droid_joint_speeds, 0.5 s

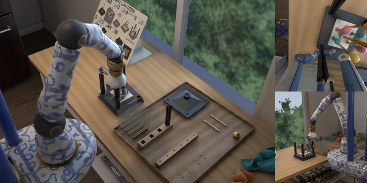R joints 2 19 20 122 -8 40 38, 419 108 110, -1 3 -100, 96 -27 -1, 14, tips 0 -13 147, 15 10 147, -12 7 146. Torso joints 578. Base. Camera -152 -791 1135, 45 58 -68, 79 -61 0

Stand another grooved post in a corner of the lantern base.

[0.00, 0.01, 0.00, 0.00, -0.01, -0.01, 0.00, 0.91, -0.002, -0.017, 0.008, 0.021, 0.015, 0.012, -0.013, 0.006, 0.006, 0.000, 0.000, 0.000, 0.000]
